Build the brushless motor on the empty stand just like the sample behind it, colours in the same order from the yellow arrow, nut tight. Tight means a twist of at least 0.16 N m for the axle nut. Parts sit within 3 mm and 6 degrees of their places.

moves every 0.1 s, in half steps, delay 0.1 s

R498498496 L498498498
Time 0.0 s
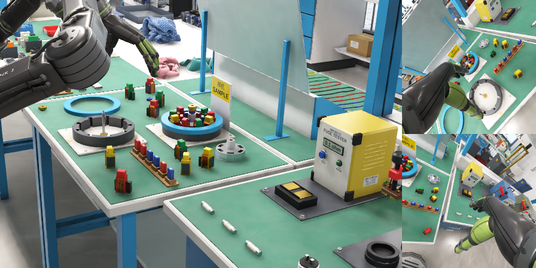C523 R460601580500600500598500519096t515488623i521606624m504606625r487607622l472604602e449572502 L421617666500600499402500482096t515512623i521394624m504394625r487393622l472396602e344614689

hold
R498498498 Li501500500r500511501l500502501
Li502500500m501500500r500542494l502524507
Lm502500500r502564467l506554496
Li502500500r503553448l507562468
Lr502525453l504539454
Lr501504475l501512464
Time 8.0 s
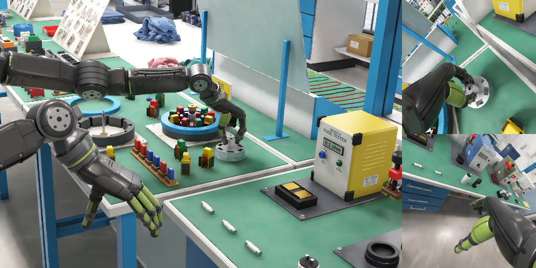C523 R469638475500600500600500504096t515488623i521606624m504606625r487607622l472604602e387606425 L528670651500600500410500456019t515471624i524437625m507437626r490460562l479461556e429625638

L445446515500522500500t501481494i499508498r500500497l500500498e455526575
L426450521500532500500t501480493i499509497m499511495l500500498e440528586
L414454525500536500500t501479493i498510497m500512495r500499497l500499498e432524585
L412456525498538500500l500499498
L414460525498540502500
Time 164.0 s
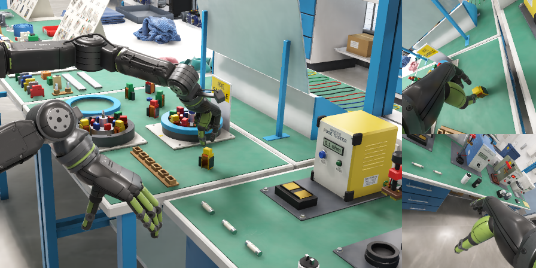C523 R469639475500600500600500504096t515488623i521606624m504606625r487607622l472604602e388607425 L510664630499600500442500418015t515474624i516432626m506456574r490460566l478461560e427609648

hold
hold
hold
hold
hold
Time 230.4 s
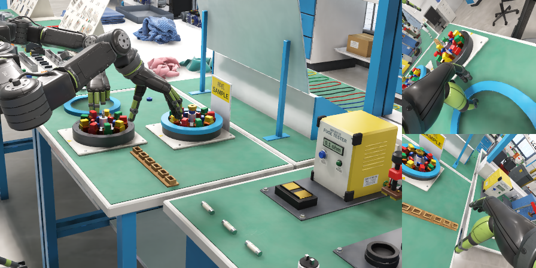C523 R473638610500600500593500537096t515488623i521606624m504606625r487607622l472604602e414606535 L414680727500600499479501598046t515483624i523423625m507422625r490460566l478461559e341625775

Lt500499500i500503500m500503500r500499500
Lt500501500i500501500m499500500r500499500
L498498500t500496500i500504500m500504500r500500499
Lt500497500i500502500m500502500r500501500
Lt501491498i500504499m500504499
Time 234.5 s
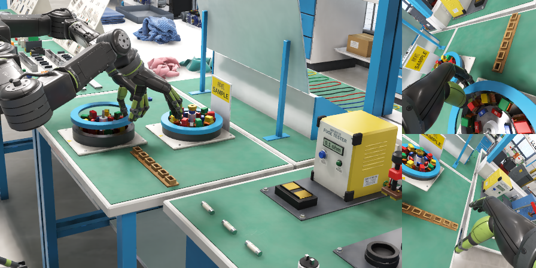C523 R473638610500600500593500537096t515488623i521606624m504606625r487607622l472604602e414606535 L450665676493600501402493519016t515470624i525439625m506439624r490458556l478458551e387611745

L496506502e502498498
L496512502e502498498
L498514500
L498514500t507460480i496521491r500499500
L498510500
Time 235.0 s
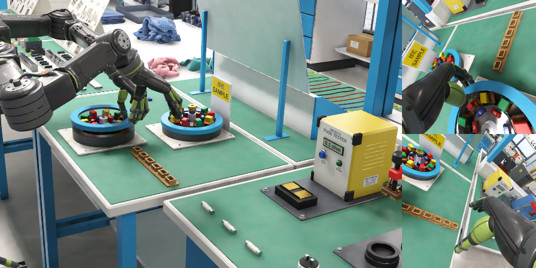C523 R473638610500600500593500537096t515488623i521606624m504606625r487607622l472604602e414606535 L450667676492600500402492517016t515470624i525439625m506439624r490458556l478458551e387612746

L496504500
L496500500
hold
hold
L498500502502498500500
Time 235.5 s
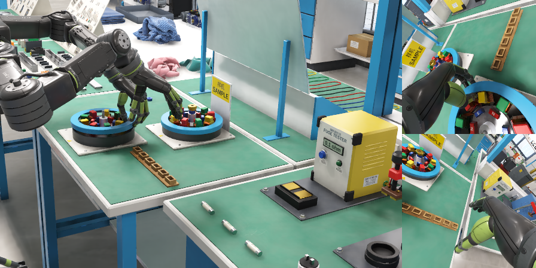C523 R473638610500600500593500537096t515488623i521606624m504606625r487607622l472604602e414606535 L450669676492600500402492517016t515470624i527440625m506439624r490457556l478458551e387613745

L500504502504494500500
L500508500t507459479i493521490m500516493
L498510500
L496512500
L496512500
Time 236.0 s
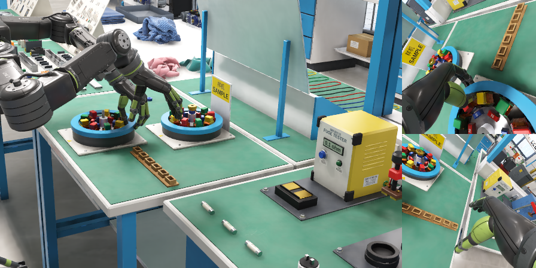C523 R473638610500600500593500537096t515488623i521606624m504606625r487607622l472604602e414606535 L451672676492600501401492514016t515470624i523439625m508439624r490457556l478458551e387614744

Li497521491m497515493
hold
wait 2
Lt504478493i498511497m500509497
L498496500t501500500i500501500m501500500
L498490500t500502500i500498500m501498500
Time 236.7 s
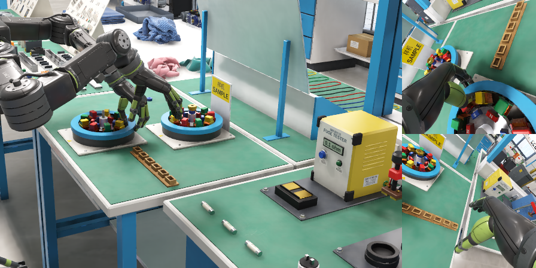C523 R473638610500600500593500537096t515488623i521606624m504606625r487607622l472604602e414606535 L451673676492600501401492514017t515470624i523439625m505438624r490457556l478458551e387615744

L498482500t500504500i500496500m500496500
L496464502t500504499i500494499m500494500r500501502l500501501
L497448506i500495500r500502504l500501503
L498442522t501501500i501497500m500498500r500501503l500501503
L500448542500502498500t501499500r500501506l501501506
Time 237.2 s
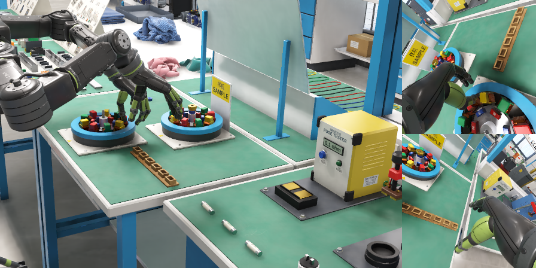C523 R473638610500600500593500537096t515488623i521606624m504606625r487607622l472604602e414606535 L451666677492600501401492514028t514476624i523433625m506432625r490458558l478459552e387611745

L501468570500506498500r500501505e466482544
L501492590498508498500r500501505l501501504e457494551
L502508602498506498500r500500502l500501502
L502514602500506498500r500500502
L502516602500506498500l500500501
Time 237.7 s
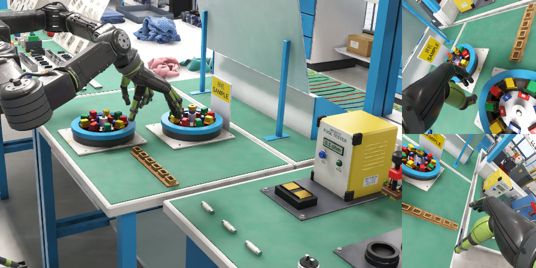C523 R473638610500600500593500537096t515488623i521606624m504606625r487607622l472604602e414606535 L452661696494600501402494519028t515475624i524432625m506432625r490460565l479461559e377608757

L502516600500506498500
L502516604500506496500
L502516604500506496500
L502516604500506498500e464510522
L502516600500508498500e475510515
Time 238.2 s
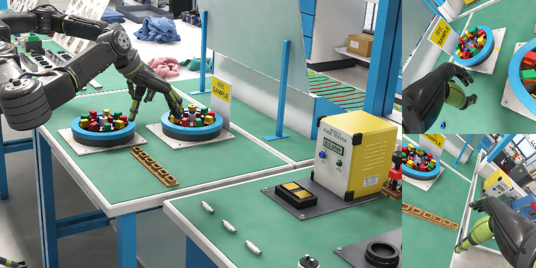C523 R473638610500600500593500537096t515488623i521606624m504606625r487607622l472604602e414606535 L454665723496600500403496525028t515475624i524432625m506432625r490460566l478461560e365613766

L502514600500508498500e475510513
L502514602500506498500
L502516602500506498500
L502516602500506496500
L502518600500508496500
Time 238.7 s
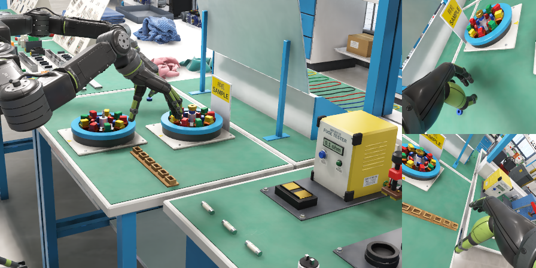C523 R473638610500600500593500537096t515488623i521606624m504606625r487607622l472604602e414607535 L456670750497600500405498531028t515475624i524432625m506432625r490460566l478461560e360616769

L501520592
L499526568500504498500
L498528544502504498500
L498520522
hold
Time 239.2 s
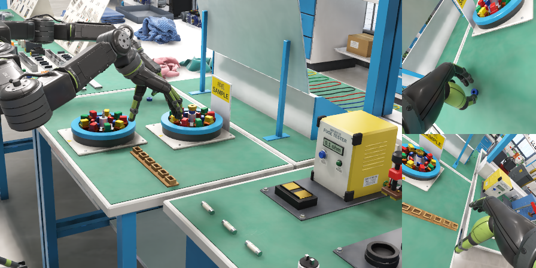C523 R473638610500600500593500537096t515488623i521606624m504606625r487607622l472604602e414607535 L458677771500600499406500535028t515475624i524432625m506432625r490460566l478461560e363622766

hold
hold
L498508500t500502500i500498500m501497500
L500518502
L500524500i500498500
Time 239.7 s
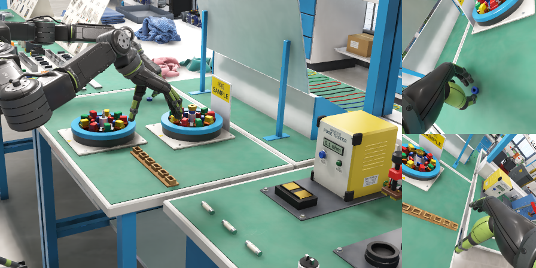C523 R473638610500600500593500537096t515488623i521606624m504606625r487607622l472604602e414607535 L458678772500600499407500536028t515475624i524432625m506432625r490460566l478461560e364623766

L500522498
L498512500
L496504500
Lt500500501m500500501
hold
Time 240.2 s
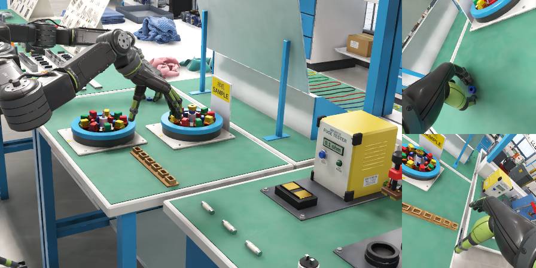C523 R473638610500600500593500537096t515488623i521606624m504606625r487607622l472604602e414607535 L459682772501600499407501536032t515477624i524430625m507429625r490460566l478461560e365625764

Lt500496500i500504500m500504500
Lt500495500m500505500
Lm500505500
Lt500495500i500504500m500505500
Lt500494500i500504500m500505500
Li500504500m500505500
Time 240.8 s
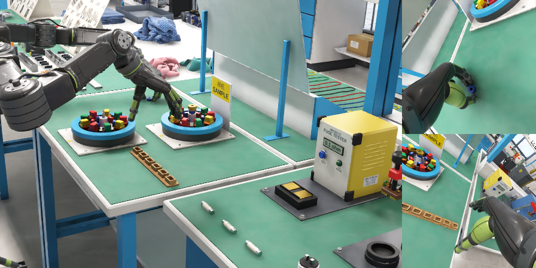C523 R473638610500600500593500537096t515488623i521606624m504606625r487607622l472604602e414607535 L459682772500600500406500535025t515475625i524435625m507435625r490460566l478461560e365625764

Lt500493499i500504500m500505500
Lt500493499i500504500m500505500
L498504498t500492499i500504500m500505500
L495486494500504500500t500498500i500505500m500501500
L492464485500510500500t500495499i500501500m499502499e493476511
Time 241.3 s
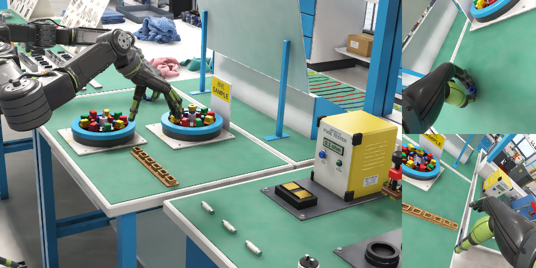C523 R473638610500600500593500537096t515488623i521606624m504606625r487607622l472604602e414607535 L459682772500600500407500535016t515472625i524440625m507442626r490460566l478461560e365625764

L485452455500524498500t501491497i499503498m499504497r500500498l501500498
L476456424500540498500t502486496i498504498m499506497r500500497
L469464407498550500500i498506498l501500497
L468466401498554500500i499507498r500500497
L468470397498556500500t501489497i499508497r500500497l501500497
